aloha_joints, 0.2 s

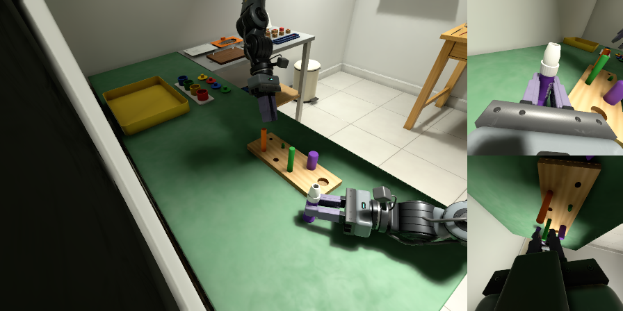R joints -10 73 -47 116 -18 -5 173, 268 -242 139, 26 58 -77, -92 -10 -39, 19. L joints -9 6 -12 59 -48 24 154, 358 15 54, 57 -81 -14, -82 -58 0, 25. Torso joints 584. Base. Camera 674 212 535, -38 -64 -67, -82 56 -8
[-0.155, 0.101, -0.201, 1.037, -0.833, 0.417, 2.688, 0.26, -0.173, 1.272, -0.814, 2.028, -0.309, -0.084, 3.013, 0.20, 0.584, 0.000, 0.000, 0.000]

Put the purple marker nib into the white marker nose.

[-0.160, 0.101, -0.198, 1.047, -0.832, 0.409, 2.692, 0.00, -0.404, 1.218, -0.549, 1.995, -0.368, -0.036, 3.010, 0.20, 0.582, 0.000, 0.000, 0.000]
